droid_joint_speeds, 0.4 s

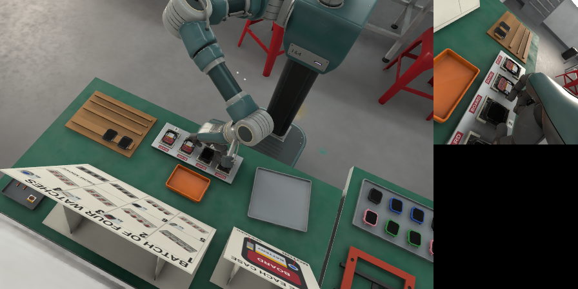R joints 109 19 -117 97 -88 102 -23, 516 -90 33, -1 0 -100, 8 -100 0, 25, tips 16 19 106, 16 75 108, 6 43 74, -10 40 66, -21 40 59. Torso joints 551. Base. Camera 892 92 827, -45 -19 -87, -53 85 9

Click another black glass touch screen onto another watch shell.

[0.05, 0.28, -0.09, -0.02, -0.16, -0.06, -0.29, 0.73, 0.000, 0.000, 0.000, 0.000, 0.000, 0.000, 0.000, 0.000, 0.000, 0.000, 0.000, 0.000, -0.001, -0.002, 0.002, 0.000, 0.000, 0.000, 0.000]
